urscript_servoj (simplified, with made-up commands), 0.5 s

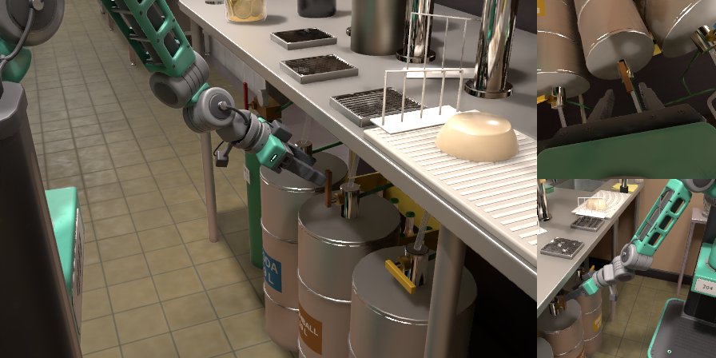R joints 48 40 11 106 29 -21 43, 343 -540 631, 10 -78 -62, 99 4 12, 54. Torso joints 331. Camera -680 -205 1174, 86 -20 -46, -25 -97 -3
servoj([0.8330, 0.6960, 0.1886, 1.8503, 0.4989, -0.3582, 0.7456])
rq_move(130)
set_torso([0.331])

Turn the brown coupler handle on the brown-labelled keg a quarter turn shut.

servoj([0.8459, 0.7513, 0.1661, 1.7738, 0.4851, -0.3051, 0.5736])
